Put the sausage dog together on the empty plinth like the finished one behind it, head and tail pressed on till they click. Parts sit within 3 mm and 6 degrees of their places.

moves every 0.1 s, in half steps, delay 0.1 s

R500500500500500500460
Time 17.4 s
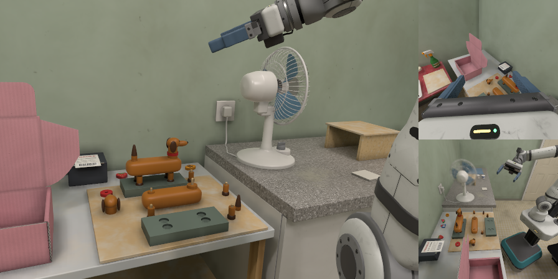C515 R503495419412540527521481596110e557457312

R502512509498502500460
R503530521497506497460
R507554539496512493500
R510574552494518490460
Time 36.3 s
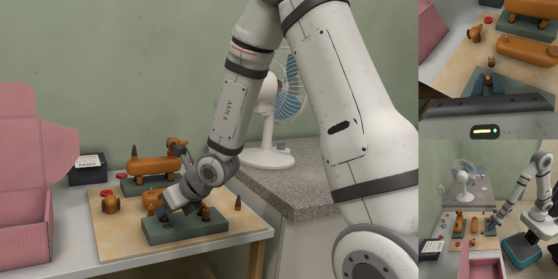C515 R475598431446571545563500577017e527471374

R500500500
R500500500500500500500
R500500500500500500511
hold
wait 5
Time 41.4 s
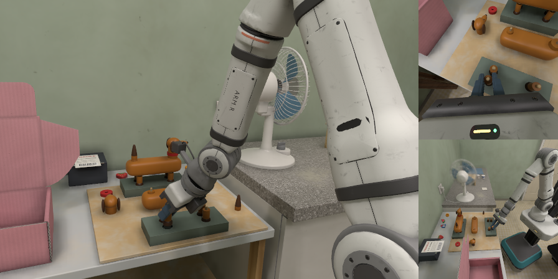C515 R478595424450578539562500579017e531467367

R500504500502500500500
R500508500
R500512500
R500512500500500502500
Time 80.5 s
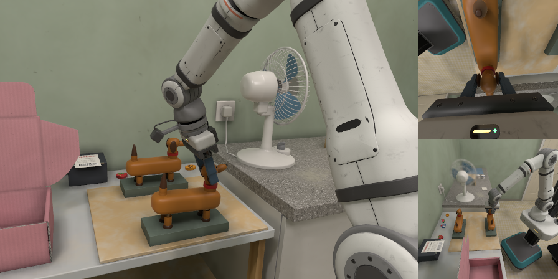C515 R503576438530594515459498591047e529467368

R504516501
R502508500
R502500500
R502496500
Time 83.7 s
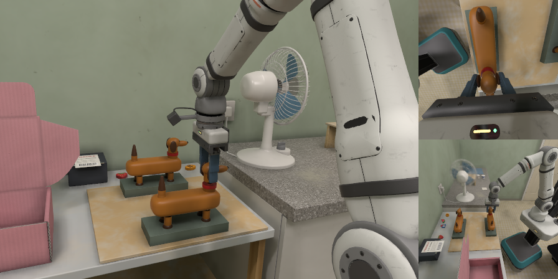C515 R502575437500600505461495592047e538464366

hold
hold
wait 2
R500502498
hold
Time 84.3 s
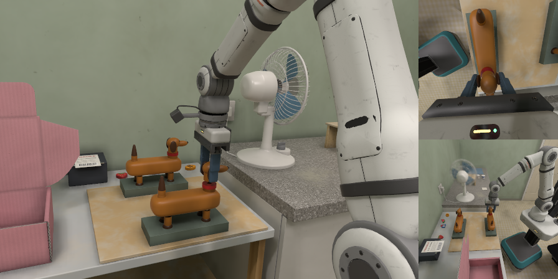C515 R502575438498600504461495592047e538464367

hold
R498502500
hold
R500502500
R500502500499500506500
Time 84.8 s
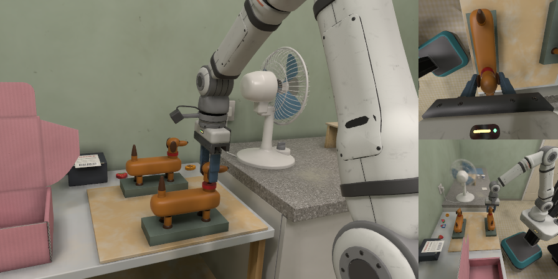C515 R502575437498600504461495592047e538464367

R502502500494502515500
R502506499491502518500
R502510499492502517500
R502510500495500511500
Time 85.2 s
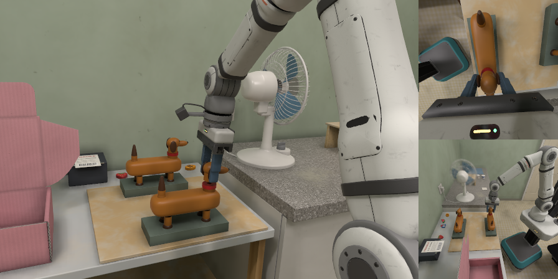C515 R502575437489599501462495592047e540464367

hold
hold
hold
R500516500
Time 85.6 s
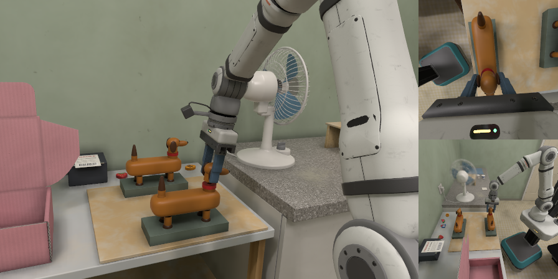C515 R502575437484599499462495593047e541464368

R500524500500500500500
R500528498
R500532498
R500532498
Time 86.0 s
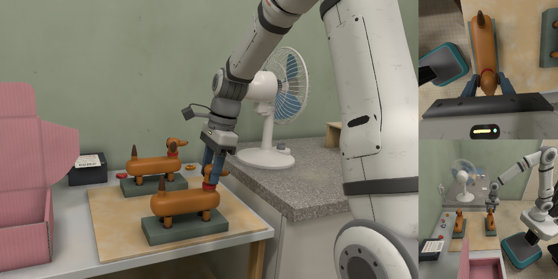C515 R503576438484599500462494592047e541464368

R500528500
R500524498
R500522498
R499516498
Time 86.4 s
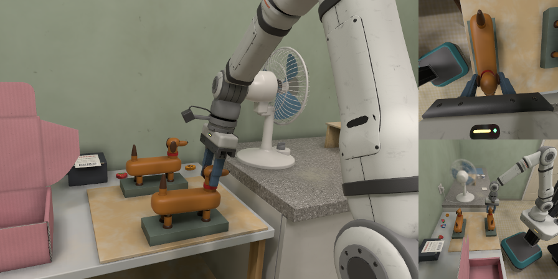C515 R502577438484599500462494592047e541465369

R497508497
R497500497
R497496497
hold
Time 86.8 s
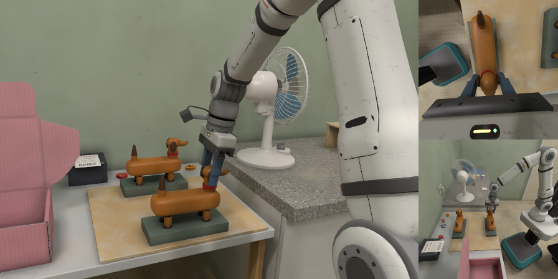C515 R502577437484599499462495593047e540465368

hold
R500496500
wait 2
R500494500
R500492500
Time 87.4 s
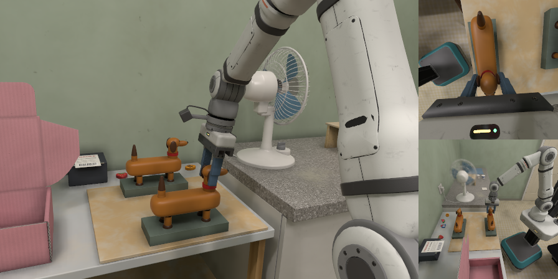C515 R502577437485599499462495593047e540465368

hold
hold
R500498500
hold
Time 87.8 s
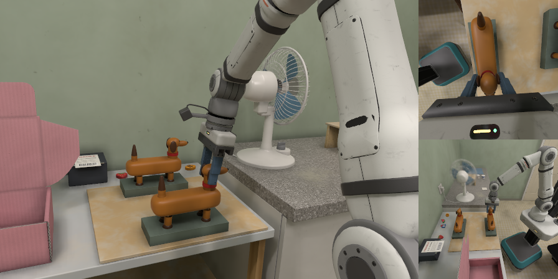C515 R502576437485599499462495593047e540465368

hold
R500504500
R500508500
R500506500
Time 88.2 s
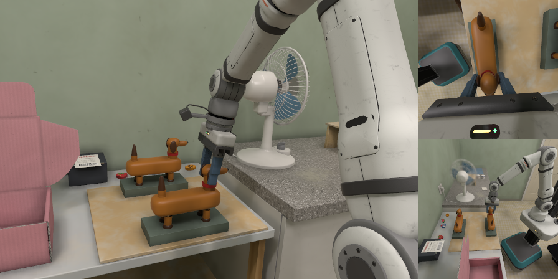C515 R501577437484599499462495592047e540465369

R500502498500500500512
hold
hold
hold
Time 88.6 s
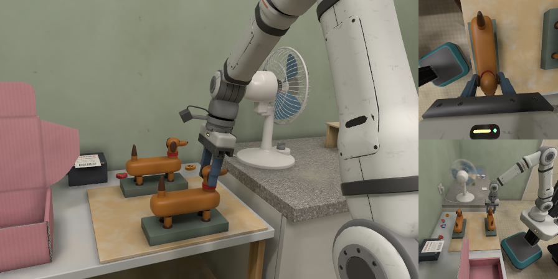C515 R501577437484599499462495592047e540465369

hold
hold
hold
hold
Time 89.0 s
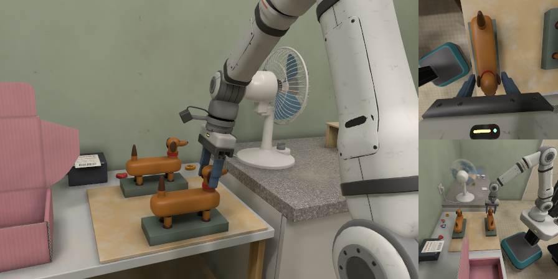C515 R501577437484599499462495592059e540465369

R500496500
R502480500
R503458495
R509436480
R517422465500500498540
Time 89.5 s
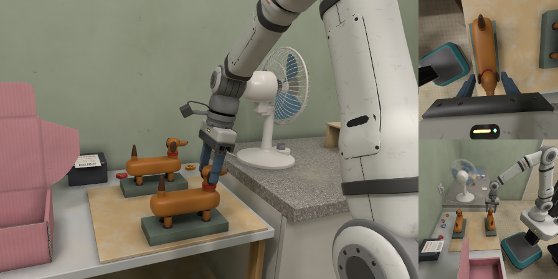C515 R502573437484599499462495593059e541464366

R527424447500500500540
R535434432500500500540
R539448425498500500540
R537460427498500500533
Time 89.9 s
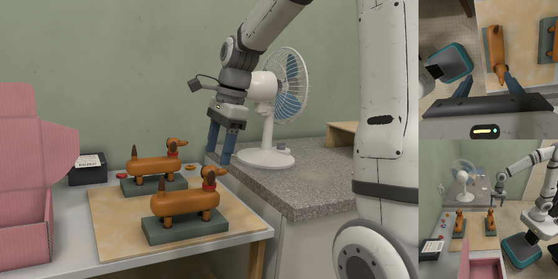C515 R507557426484599500462494592077e549458349

R528472443
R520482462
R511492482
R503498495
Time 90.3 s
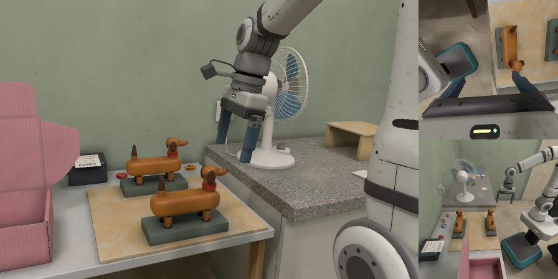C515 R514550413484599499462495593110e555456335

hold
hold
hold
hold
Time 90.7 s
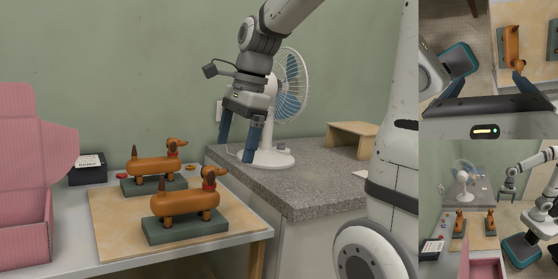C515 R514550412484599499462495593110e555456334

hold
hold
hold
hold
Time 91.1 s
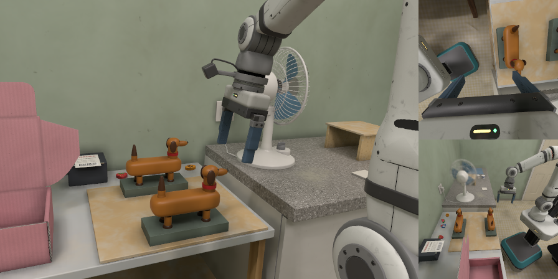C515 R514550412484599499462495593110e555456334

done
